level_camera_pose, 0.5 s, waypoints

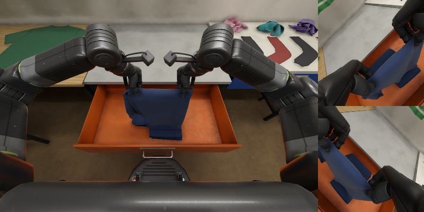R 92 374 294, -1 96 -29, -21 28 94, 3, tips 17 32 124, 22 51 126, 3 49 126, -12 48 122, -27 49 109. L -90 374 294, 1 96 -29, -21 -28 -94, 2, tips 20 -36 124, 21 -55 127, 6 -51 127, -13 -48 122, -28 -49 109. Base. Head 0 54. Camera 694, 0 86 52, 100 0 0
R523593323499596471479528594003t500500500i500500500m500500500r500500500l500500500 L478594324501596471479472406002t500500500i500500500m500500500r500500500l500500500 B500500500 E500500

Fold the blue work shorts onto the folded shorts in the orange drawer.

R523600315500595469479531593000t503542479i496475487m503486492r500499500 L477601315500595469479470407000t502461479i498525488m499514492r500501500 E500499
